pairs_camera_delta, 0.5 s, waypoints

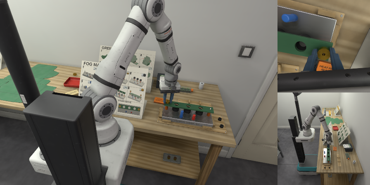R 173 51 1049, -3 82 57, -99 3 -10, 27. Base. Camera 734, 3 -82 -57

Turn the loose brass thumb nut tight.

position x=+0 y=+0 z=+0 rotation rx=-1.3 ry=+34.9 rz=+24.3 grip=-27 | base forward=+0 left=+0 turn_left=+0.0
